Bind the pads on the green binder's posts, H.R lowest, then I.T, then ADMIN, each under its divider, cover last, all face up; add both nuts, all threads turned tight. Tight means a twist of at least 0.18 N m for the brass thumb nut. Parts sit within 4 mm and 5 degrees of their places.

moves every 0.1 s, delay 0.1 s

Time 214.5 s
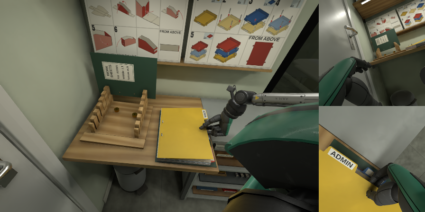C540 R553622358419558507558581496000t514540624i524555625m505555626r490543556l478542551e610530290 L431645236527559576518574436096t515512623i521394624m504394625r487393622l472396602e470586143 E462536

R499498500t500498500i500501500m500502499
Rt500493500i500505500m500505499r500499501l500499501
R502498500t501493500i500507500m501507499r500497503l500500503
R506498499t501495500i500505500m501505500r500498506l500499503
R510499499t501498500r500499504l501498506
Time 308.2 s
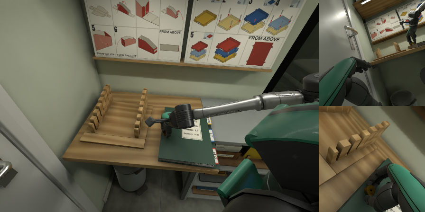C540 R511624352499600500500500600017t513529624i524561625m506560624r490541558l479540553e587542320 L430645236527559576518574436096t515512623i521394624m504394625r487393622l472396602e469586143 E462536

R499499501500559499500
R499499500500559499500t506521493r499501499l500501499
R499499500500560499500
R499499500499560500500
R499499500499559500500
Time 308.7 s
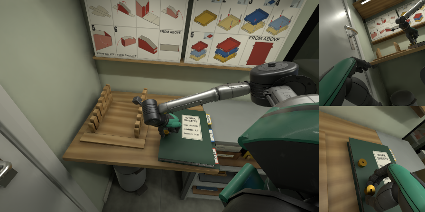C540 R511624352500600501586500550017t513529624i524561625m506560624r490542556l478542551e566547332 L431645236527559576518574436096t515512623i521394624m504394625r487393622l472396602e470586143 E462536

R499499500499559500500e478506506
R499499500499560500500t507521493i498490496m499493496r500501499e482501505
R498499500499560500500
R498499501499560501500
R499499501499559501500
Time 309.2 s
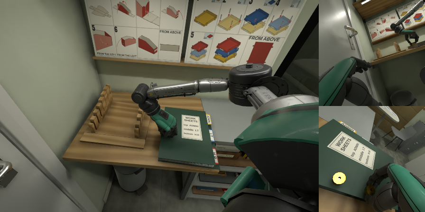C540 R511624352501600501592500460017t514530624i524562625m506560624r490543556l478542551e559548334 L431645236527559576518574436096t515512623i521394624m504394625r487393622l472396602e470586143 E462536

R500498501499559501500t505519494i498487496
R500499500500560501500
R500499500500560501500
R500498500500560501500
R500498501499560501500
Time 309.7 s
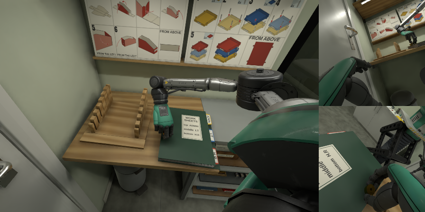C540 R510624352501600500502500400016t516530624i524563625m506560623r490543556l478542551e570550329 L431645236527559576518574436096t515512623i521394624m504394625r487393622l472396602e470586143 E462536

R500499501500560501500
R500499500500560501500
R500499500500560501500
R500499500500560501500t502519494m500494498
R500499500500558501500
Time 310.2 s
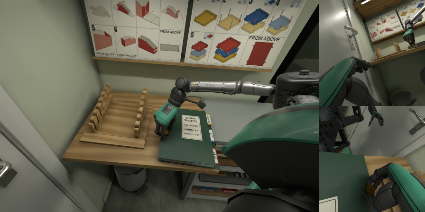C540 R510625352502600500414501448016t516529624i524562625m505560623r490543556l478542551e590543318 L430645236527559576518574436096t515512623i521394624m504394625r487393622l472396602e470586143 E462536

R500499500501550501500
R500499500501541501500
R500500500501536501500t503518494i498489496
R500499500500526501500t501508498i499495499m500497499
R499498500500513501500t500499500i500501500m500501500
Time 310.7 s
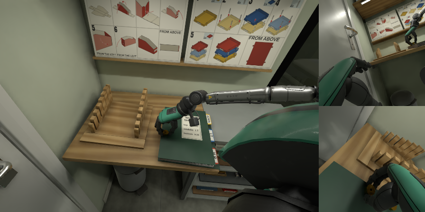C540 R511624352501600500403501523017t515529624i524562625m506560624r490543556l478542551e598537310 L430645236527559576518574436096t515512623i521394624m504394625r487393622l472396602e470586143 E462536

R499499500500495500500m500501500
R500499500500478500500t501499500i500502500m500502500
R500499500500468500500t501499500i500502500m500502500
R499499499500461500500t500497500i500504500m500504500
R499499499500452500500t499496500i500505500m500507501r500499504l500498504
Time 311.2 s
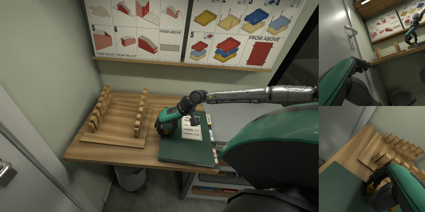C540 R511624352501600500400501498023t516526624i524565625m505563624r490543556l478542551e595540313 L430645236527559576518574436096t515512623i521394624m504394625r487393622l472396602e470586143 E462536

R499499500500444501500l500499503e470515527
R499499500500441501500t500499500m501504501r500498506l501498505
R499499501500440500500r500499503l501500503
R500501499500440499500t500501500l500500503
R501500500501441499500r500500502l500500502
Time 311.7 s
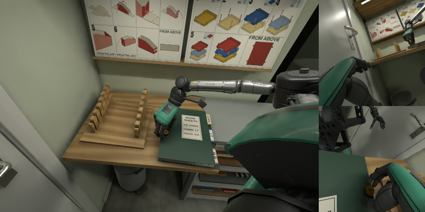C540 R510624352499600500447499415031t515523624i524570625m506569625r490541562l479540556e578548326 L431645236527559576518574436096t515512623i521394624m504394625r487393622l472396602e470586143 E462536

R501500500501441499500
R501500500501441499500r500500502l501500501
R501500500501440498500r500500502l501500501
R501500501501440498500r500500502
R501501501501440499500r500500502l500499501
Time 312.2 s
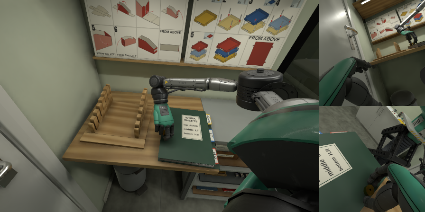C540 R510624352499600500537500407031t515524624i524570625m506569625r490540564l479540558e564550332 L431645236527559576518574436096t515512623i521394624m504394625r487393622l472396602e470586143 E462536

R501500501501441499500
R501500501502441499500e497492502
R501500501502441499500
R501500501501441500500
R500501500500441500500
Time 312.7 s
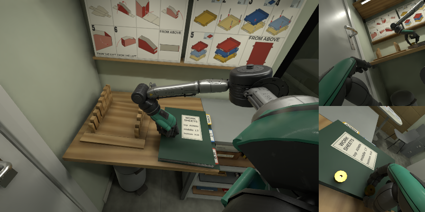C540 R511624352500600500599500485031t515524624i524570625m506569625r490540566l478539560e560548333 L430645236527559576518574436096t515512623i521394624m504394625r487393622l472396602e470586143 E462536

R500500501500441500500
R500500501501441500500
R500500500501441500500
R500500500501441500500
R500500500500441500500
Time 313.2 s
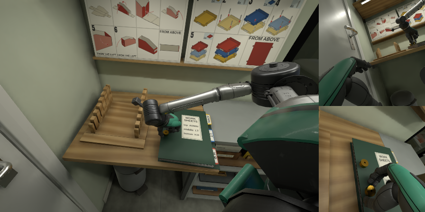C540 R511624353500600500562500579031t515524624i524570625m506569625r490540566l478539560e574544328 L430645236527559576518574436096t515512623i521394624m504394625r487393622l472396602e470586143 E462536

R500500500500441500500
R500500501500441500500
R501500501501449501500
R501499501501471501500
R501499501500490501500
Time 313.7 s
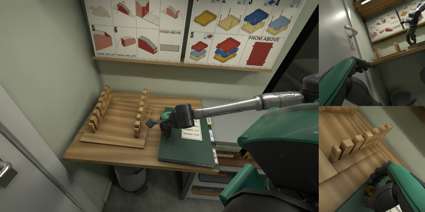C540 R510624352501600500466500594031t515524624i524570625m506569625r490540566l478539560e595541313 L430645236527559576518574436096t515512623i521394624m504394625r487393622l472396602e469586143 E462536

hold
hold
Rt500501500
R500501500t500507499i500497499m500497499r500500499l500500499
Rt500501500i500499500m499500500r500499500l501500500
